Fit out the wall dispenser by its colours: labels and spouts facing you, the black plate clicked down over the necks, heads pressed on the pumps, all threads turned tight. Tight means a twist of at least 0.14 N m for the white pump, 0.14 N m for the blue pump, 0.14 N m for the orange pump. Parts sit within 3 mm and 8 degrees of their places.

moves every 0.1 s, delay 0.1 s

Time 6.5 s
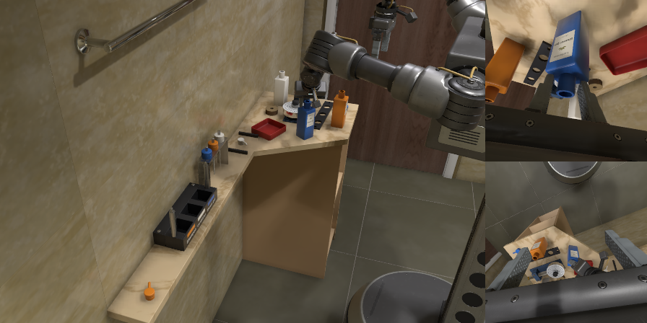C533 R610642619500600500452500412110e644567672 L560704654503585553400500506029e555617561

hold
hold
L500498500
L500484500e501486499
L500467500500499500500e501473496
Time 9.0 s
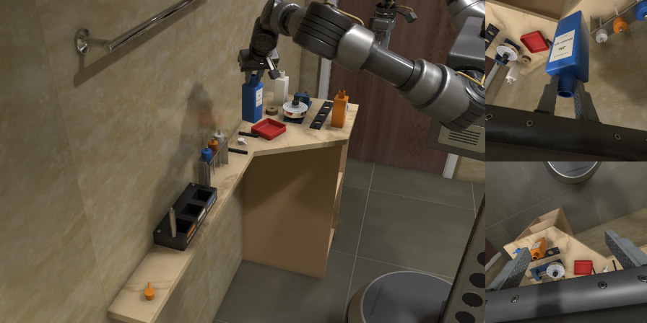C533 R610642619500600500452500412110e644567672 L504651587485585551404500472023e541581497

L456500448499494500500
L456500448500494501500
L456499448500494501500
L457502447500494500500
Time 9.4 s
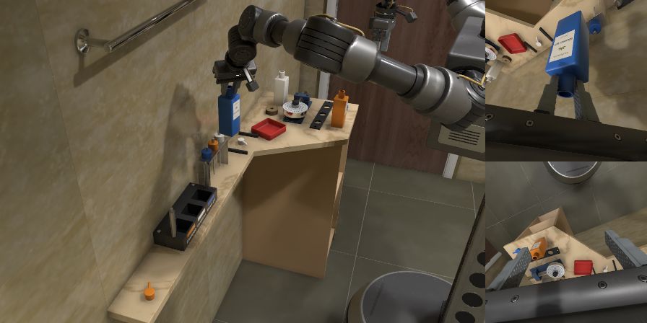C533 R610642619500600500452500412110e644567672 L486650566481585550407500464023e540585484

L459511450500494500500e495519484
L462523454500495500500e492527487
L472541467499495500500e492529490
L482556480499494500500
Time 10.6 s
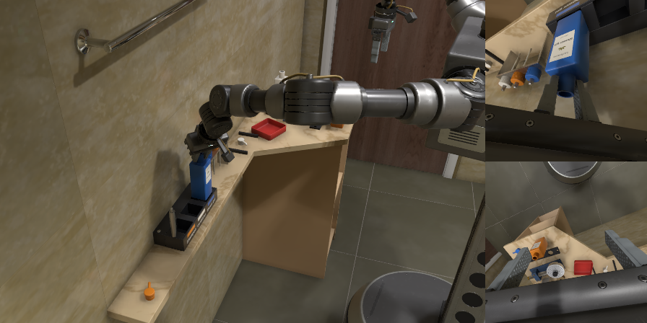C533 R610642619500600500452500412110e644567672 L467691542473585545414500449023e534612475

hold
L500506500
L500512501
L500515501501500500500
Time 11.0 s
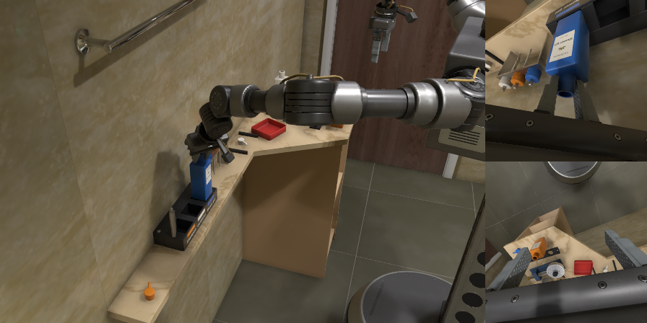C533 R610642619500600500452500412110e644567672 L467693542473585545414500449023e534613475

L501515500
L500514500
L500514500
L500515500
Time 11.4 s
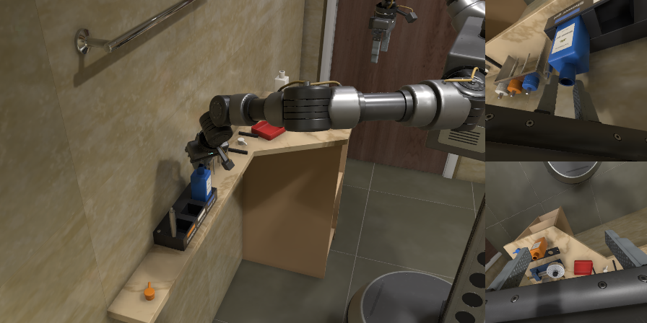C533 R610642619500600500452500412110e644567672 L467698543473585546414500450023e533617475

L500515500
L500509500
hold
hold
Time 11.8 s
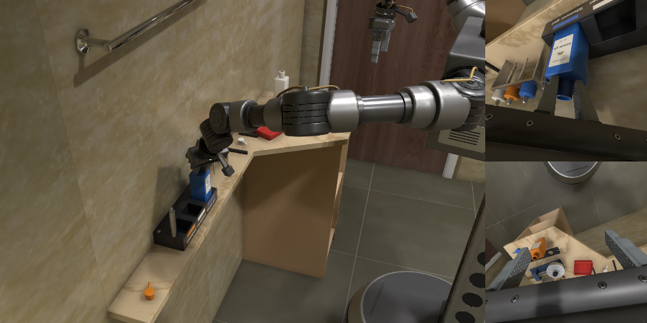C533 R610642619500600500452500412110e644567672 L467703543473585546414500450023e533620476

L500501501
hold
R500500500500500500460 L500501501500500500515
R500500500500500500460
R500500500500500500460
R499500500500500500460
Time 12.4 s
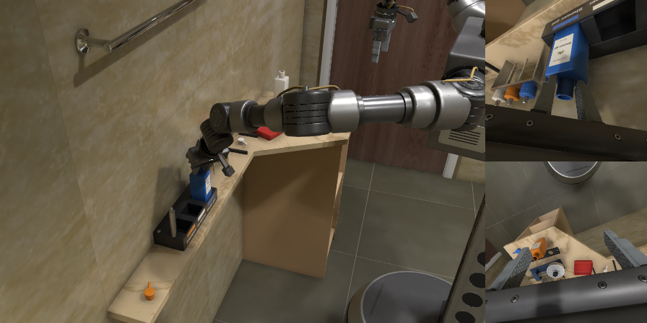C533 R610642619500600500452500412100e644567672 L467703543473585546414500450035e533620476

R500500500500500500460
R500500500500500500463
L500499500
hold
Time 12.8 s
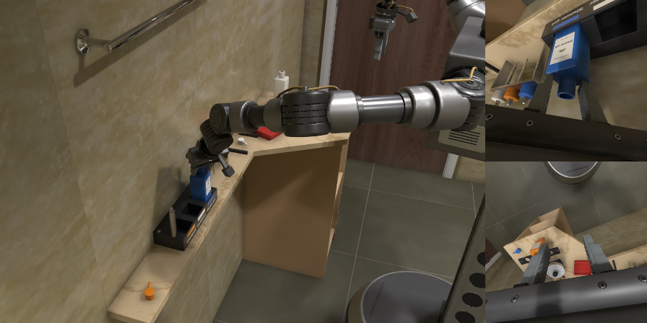C533 R610642619500600500452500412043e644567672 L467703543473585546414500450038e533620476

hold
hold
R500504504499505499500e504500502 L500493500
R499510512498514497500e509499506 L500480500
R498518521496525495500e513502511 L500468500
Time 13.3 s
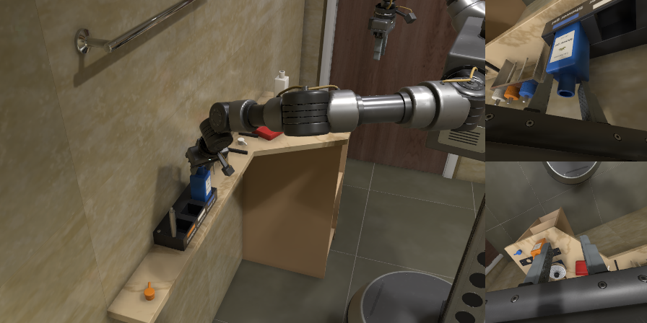C533 R609643620501600499448500415042e644567672 L466701543473585546414500450038e533619476

R497525528495534495500e516506516 L501464501
R496529532493538495500e516517523 L501473500
R495530533492540495500e515528530 L500486501
R493530532491540496500e517535533
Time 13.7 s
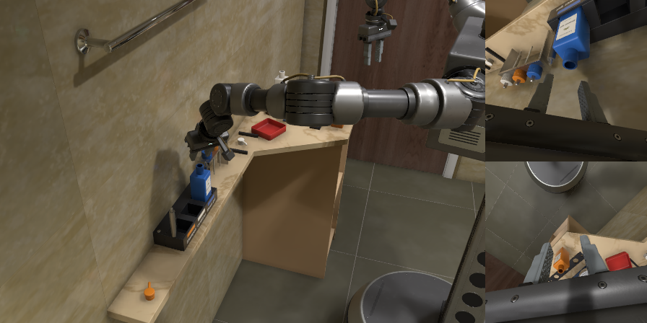C533 R608653631506599489415500448042e650570678 L467689543473584546414500449038e534612474

R492530532491540497500
R492529532491540499500
R492529532491541500500 L501499499
R492529532491540502500
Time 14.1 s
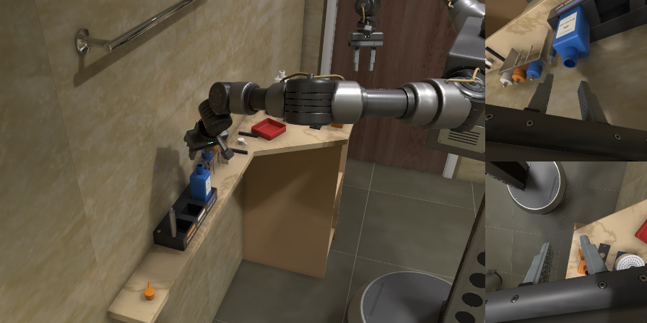C533 R604665644499597474400500503042e657585691 L466689543473585546414500450038e534612474

R490529533491540503500
R489529534491540505500
R489530535492540506500
R490529535493540507500
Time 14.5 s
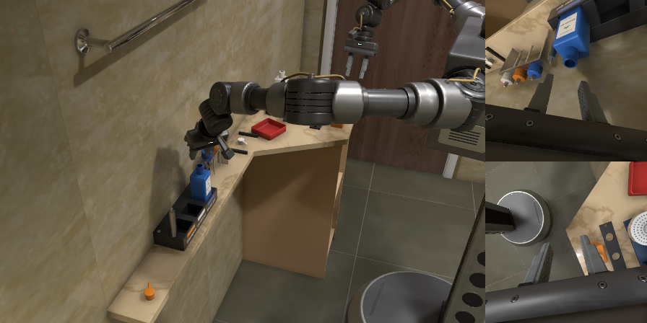C533 R600678658478592468418500557042e671601701 L467689543473585546414500450038e534612474

R490528536494540508500
R490525534496537508500
R491521528497531507500
R494514519498521505500
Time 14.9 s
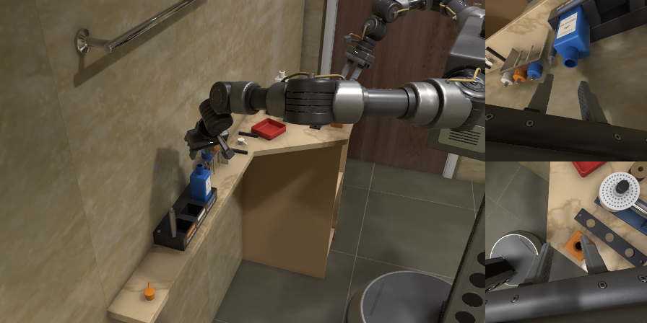C533 R596689672455587479458500591042e684614705 L467689543473585546414500450038e534612474

R497506508500510503500
hold
hold
R500500500
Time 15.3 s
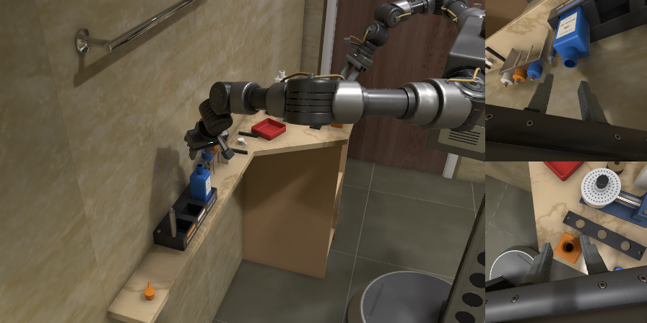C533 R595691676449585485471500596042e688617705 L467689543473585546414500450038e534612474

R500502500
R500509500
R500517499
R500523499e494506500
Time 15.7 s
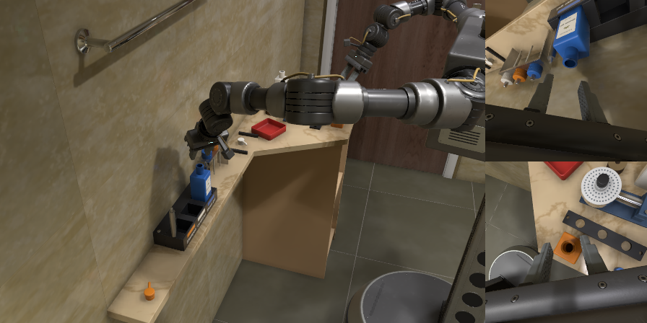C533 R595694676449585485471500596042e687618705 L467689543473585546414500450038e534612474

R500524499e494508500
R500520500
R501515500
R500508500
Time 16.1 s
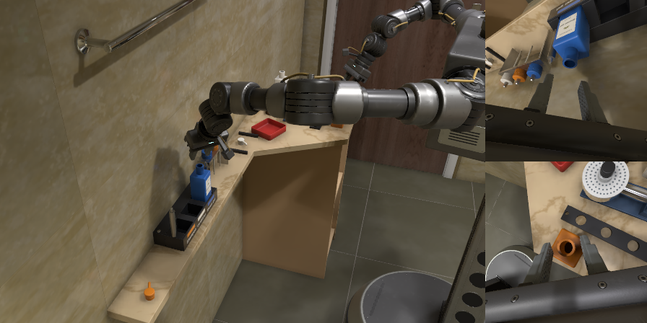C533 R595703675449585485471500596042e685622706 L467689543473585546414500450038e534612474

hold
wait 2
R501500500500500500472
hold
hold
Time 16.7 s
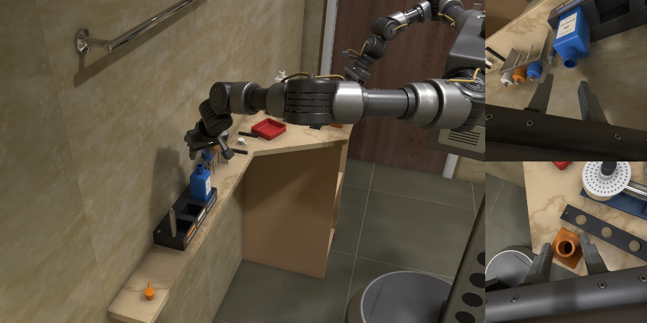C533 R595704675449585485471500596042e685623706 L467689543473585546414500450038e534612474

hold
hold
hold
R499492499 L509500496496500498500
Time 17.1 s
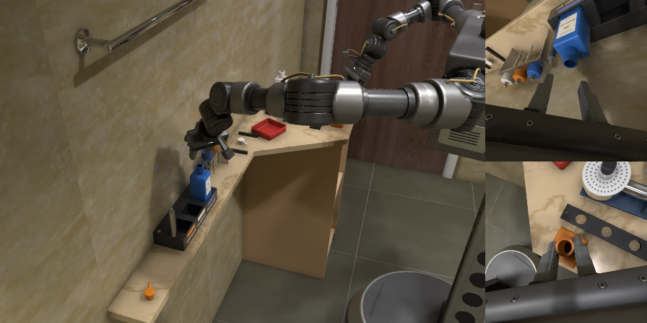C533 R595704675449585485471500596023e685623706 L467689543473585546414500450038e534612474

R498478498500502500500 L524500490489501493500
R493465490500506500500 L542498482481502489500
R486457478500513500500 L557497474474503485500
R479454467500517500500e458467493 L560496472472503485500
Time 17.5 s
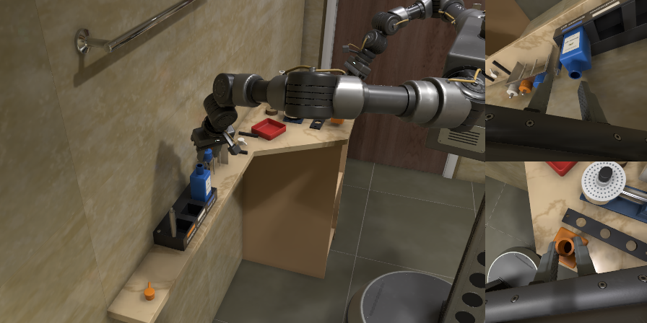C533 R594697674449585486474500597023e685619705 L475689539481592534413500451038e534607476

R475454463500519500500e447459488 L551496474474502486500
R475457462500519500500e440454480 L534497481482501490500
R475457461500519500500e437450471 L517499490491501495500
R475457460500519500500e437446461
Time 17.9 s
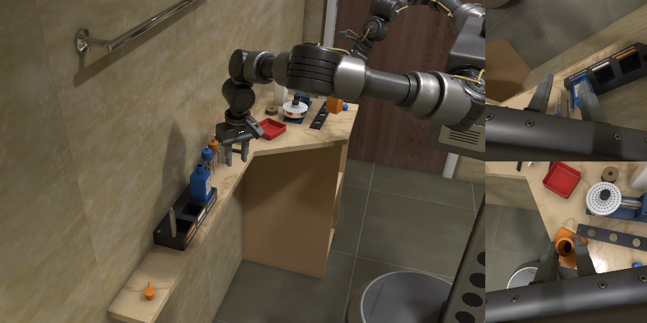C533 R585679660447585500499500600023e666604701 L495687530498600503412500453038e535598484

R476457460500520500500e442446454 L501500498499500499500
R479461464500518500500e452451451
R483468471499515500500e466459455
R489479481499510500500e481470467
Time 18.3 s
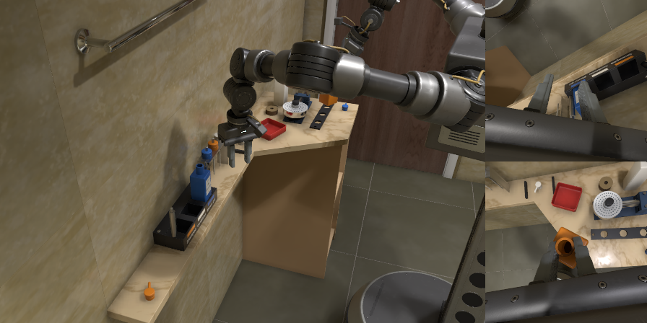C533 R576662644448585513525500597023e643583683 L497687528500600500412500453038e535597485

R495490492
hold
hold
R500501501500500500500
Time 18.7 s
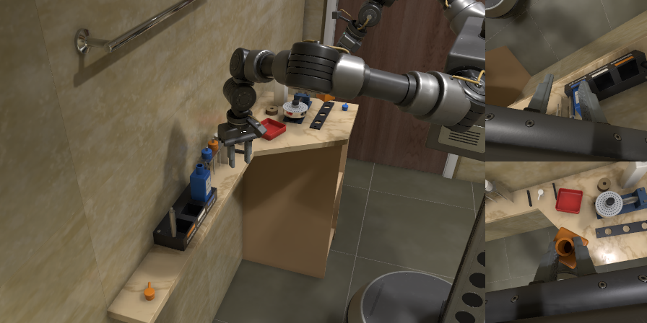C533 R573656639450585518533500594023e638575675 L497687528500600500412500453038e535597485

L500500500
B502500506
B506500517
B511500531
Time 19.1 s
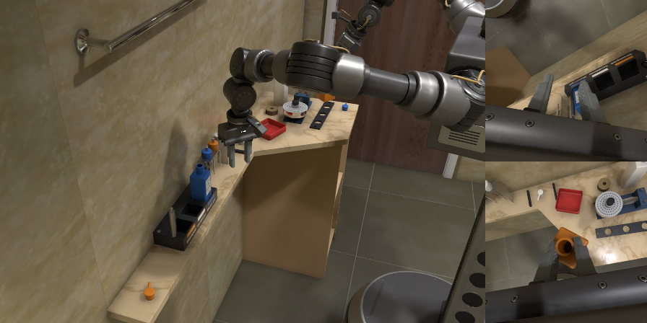C533 R572656639450585517533500594023e637576675 L497687528500600500412500453038e535597484

R498500499 L498501499 B516501543
R497500498 L498502498 B520501553
L499501497 B523501561
R499500498 B525502568
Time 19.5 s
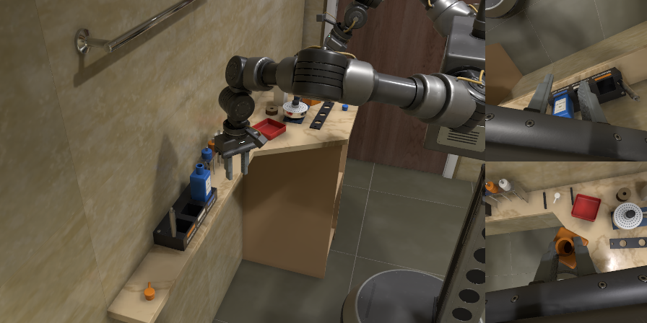C533 R556656630448585511521500598023e616575672 L494687510500600500418500443038e538597471

B527502574
L501500499 B528502577
B529502578
B529502577
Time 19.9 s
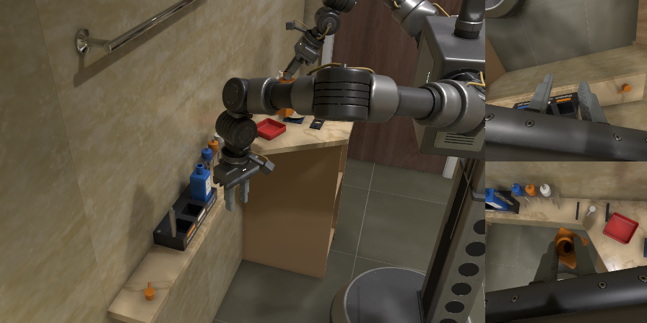C533 R530656607447585500500500600023e579575661 L496687477500600500432500426038e546597448

B528502575
B526502570
B523502562
B520501553
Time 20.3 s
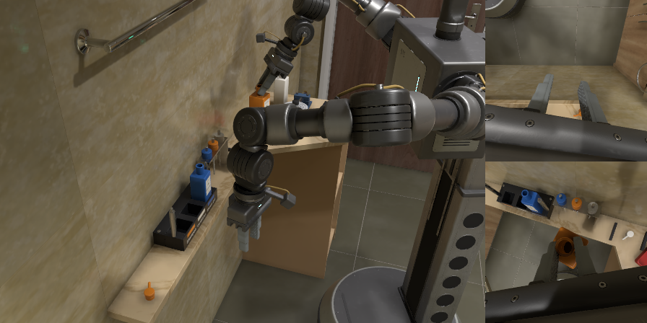C533 R509656578449585488478500598023e545575643 L504688444500600500450500413038e560597427

B516501542
R501499502 L500499502 B512501533
B507501521
R501499502 L500499502
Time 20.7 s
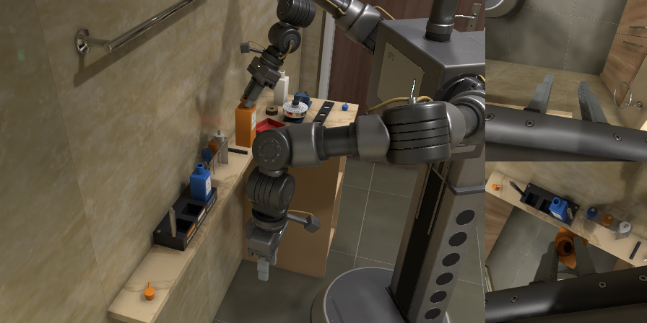C533 R499656559450585481465500594023e527575628 L513688425500600500462501407038e570597416

R502499503 L500498502
hold
hold
hold
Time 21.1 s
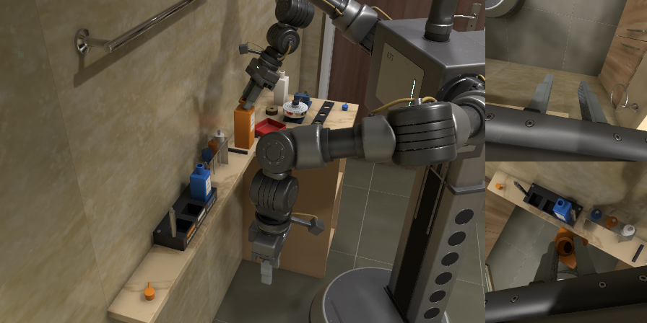C533 R499656558451585481464500593023e525575627 L514687424500600500463500407038e571597416

hold
hold
hold
hold
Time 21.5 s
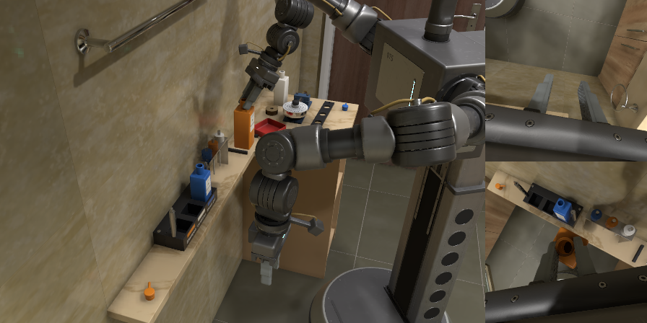C533 R499656557451585481464500593023e525576627 L513688424500600500463500407038e571597416

hold
R499501498 B500500500
R494506487
R488513474
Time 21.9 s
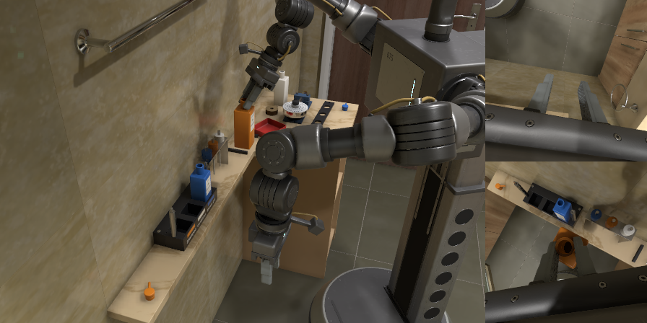C533 R499656558451585481464500593023e525576626 L514687424500600500463500407038e571597416

R480520461
R474524454
R470525452
R468526452
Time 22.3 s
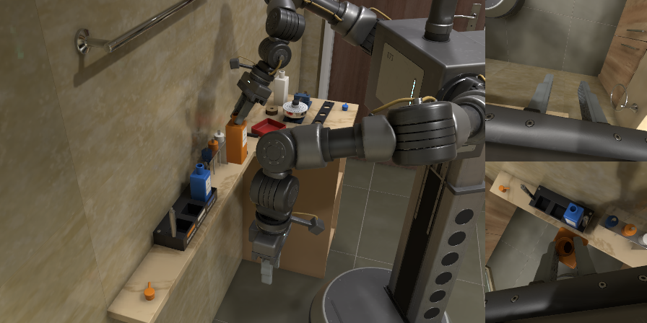C533 R492664544451585481464500593023e520582613 L514687424500600500463500407038e571597416

R466525455e494525455
R462524456e497525456
R458523460
R455523462
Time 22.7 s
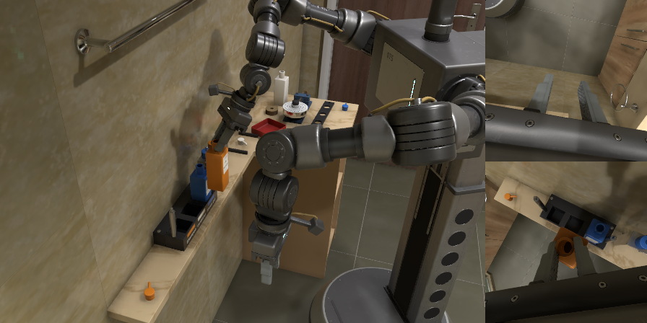C533 R478674525451585481464500593023e517593594 L513687424500600500463500407038e571597416

R453524465500500501500
R454525468
R465526477
R478525486
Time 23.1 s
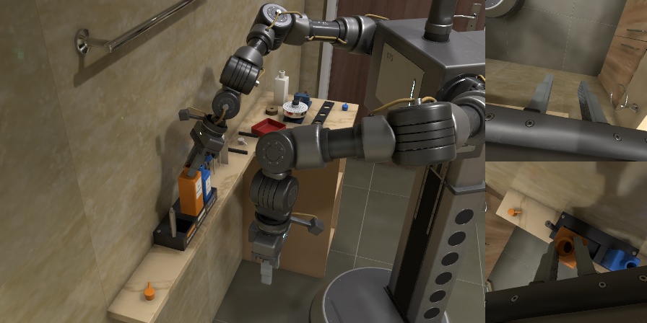C533 R459684510451585481464500593023e519607576 L513687424500600500463500407038e571597416

R490516494
hold
R499499501
hold
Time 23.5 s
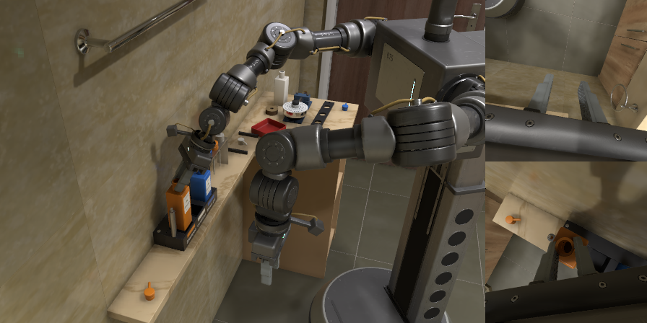C533 R453691506450585481464500593023e521615568 L513687424500600500463500407038e571597416

hold
R500506500
R500512500
R500515500
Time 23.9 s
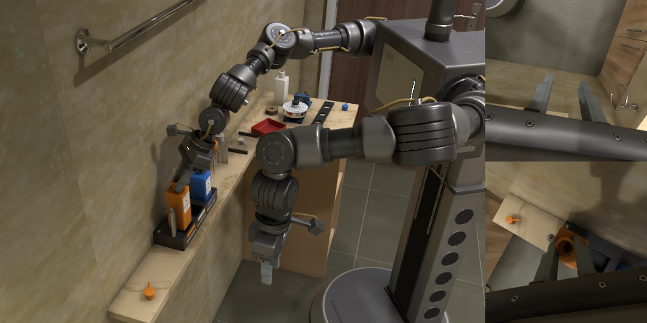C533 R453692506450585481464500593023e521615568 L514687424500600500463500407038e571598416

R500514500
R501514500
R501515501
R500514501
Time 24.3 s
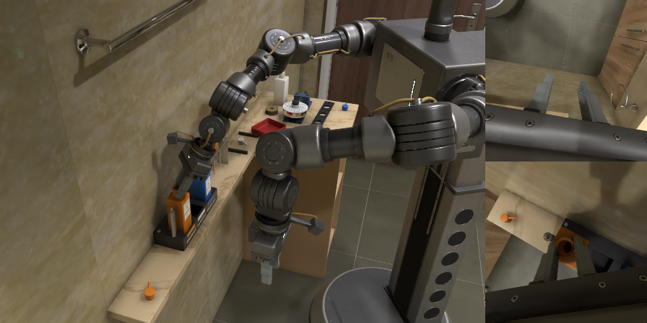C533 R453698506451585481464500593023e521620568 L513687424500600500463500407038e571598416

R499512501
R500508500
hold
hold
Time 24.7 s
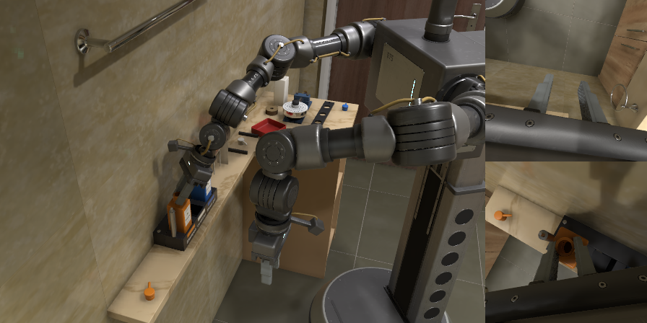C533 R453703506450585481464500593023e521623567 L513687424500600500463500407038e571598416

hold
R500501500500500500515
hold
hold
R500500500
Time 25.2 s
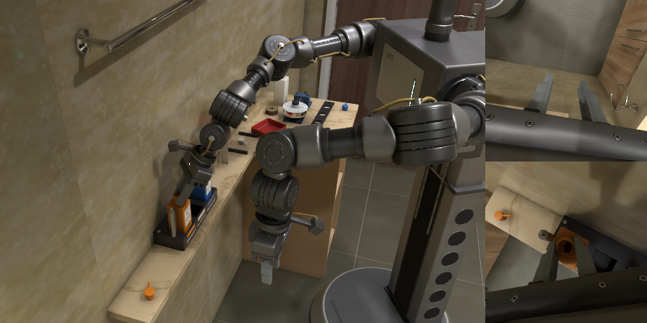C533 R453703506450585481464499593032e521623567 L514687424500600500463500407038e571598416

hold
hold
R501491501 L506500503500503500500
R502477502500500499500 L516500508500509500500
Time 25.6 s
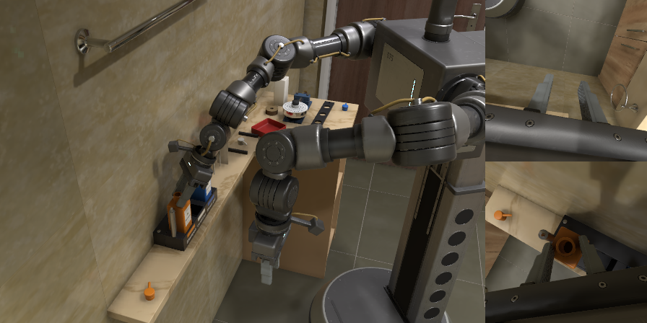C533 R453703506450585481464499593038e521624567 L514687424500600500463500407038e571598416

R513468509501500497500 L530499515500516500500
R534469521503500493500 L542498521500522500500
R550474532504500490500 L549498524500526500500e529491482
R556479537504500489500 L551499526500528500500
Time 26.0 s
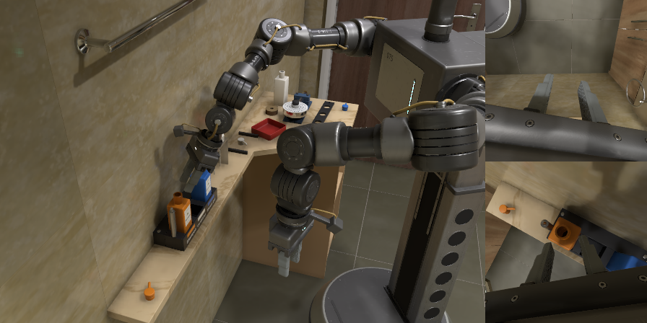C533 R462692511456588483464499593038e519613573 L526687430500600500442500419038e578596411

R555483538504500488500 L545499524500525500500
R554484540504500488500 L536500519500520500500
R552484542505500488500 L524500512500513500500
R551483545505500488500e502471536 L512501505500507499500
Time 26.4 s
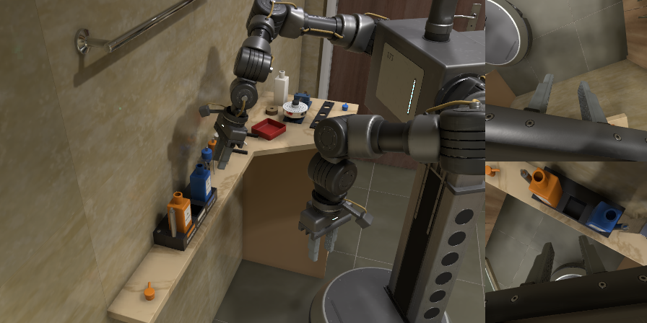C533 R484684527469594488464500593038e515602590 L543687439499600500419499441038e588594405

R548482548505500488500e506466537
R546482550505500488500e508467539
R544482552505500487500e510470540
R542481552505501487500e511475542
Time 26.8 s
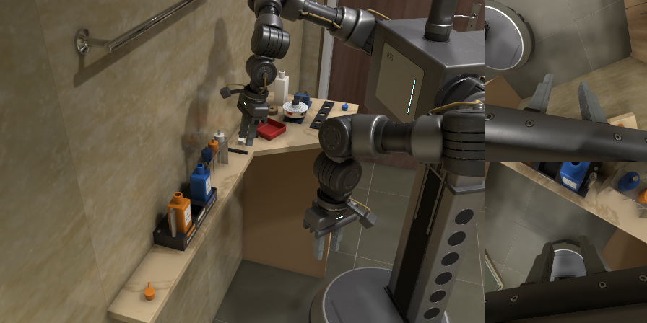C533 R503677546484598494464500593038e517590606 L545687440500600500417500444038e589594405

R538482550504501488500e511481542
R532485543504500490500
R522490530503500493500
R511496515
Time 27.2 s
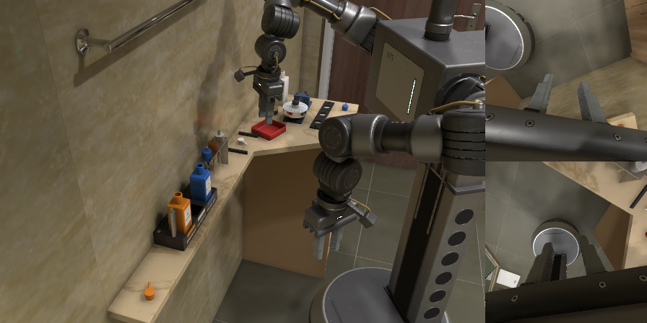C533 R517670565498600499464500593038e521582622 L545687440500600500417500444038e589594405

hold
hold
R500500499 L500500500
R501499500 L500499501
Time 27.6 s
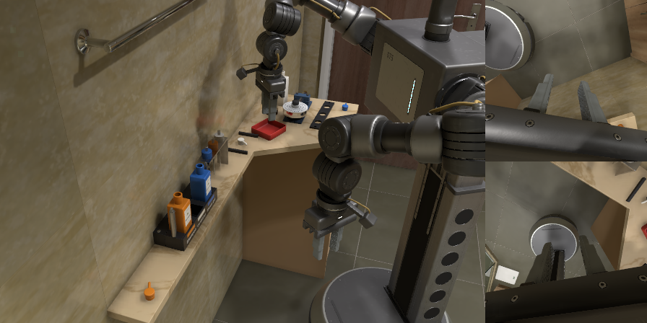C533 R518670567500600500464500593038e522581625 L545687439500600500417500444038e589594405

R501495501e500496500 L500494501e501494500
R500488500e500488500 L500487500e501486500
R500479500e500480500 L500479500e501479500
R500473500e501475500 L501474500e502475500
